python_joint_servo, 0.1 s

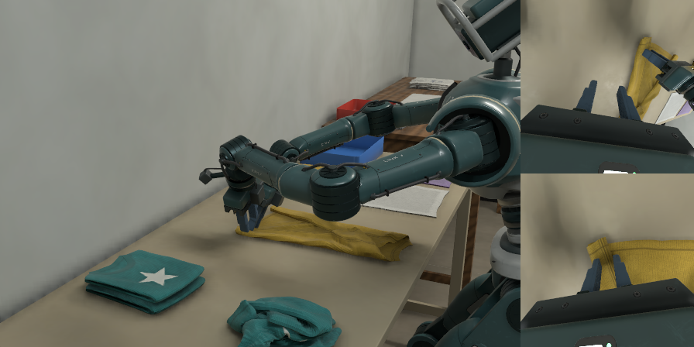R joints 78 -2 -96 53 -108 58 58, 602 69 25, 33 19 -93, 7 -98 -17, 23. L joints 72 53 -72 85 98 -76 27, 529 241 111, 8 -42 -90, -3 -91 42, 37. Torso joints 356. Base. Camera -110 1513 676, 41 -86 -30, -90 -43 0
right.servo_j([1.356, -0.028, -1.680, 0.923, -1.882, 1.018, 1.014])
right.gripper.move(0.023)
left.servo_j([1.249, 0.921, -1.259, 1.487, 1.716, -1.320, 0.479])
left.gripper.move(0.037)
torso.move(0.356)
base.move(0.000, 0.000, 0.000)

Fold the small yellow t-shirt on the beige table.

pass
